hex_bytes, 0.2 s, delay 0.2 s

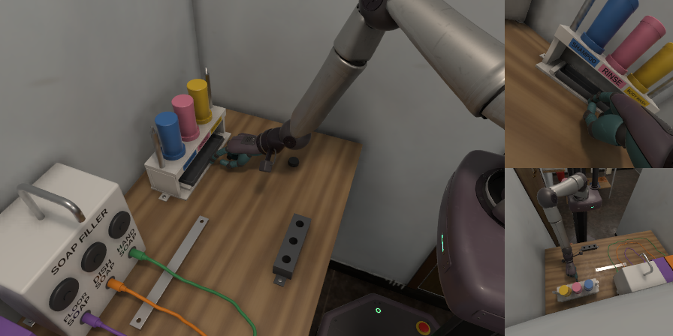R -52 732 682, -24 97 10, -89 -26 37, 0, tips 33 79 95, 29 110 121, 5 40 64, -10 38 59, -22 37 55. Base. Camera 735, 0 73 68, 100 0 0

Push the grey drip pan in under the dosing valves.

7F883D815800800800FFF800800800800800800800800800800800800800800800800800800
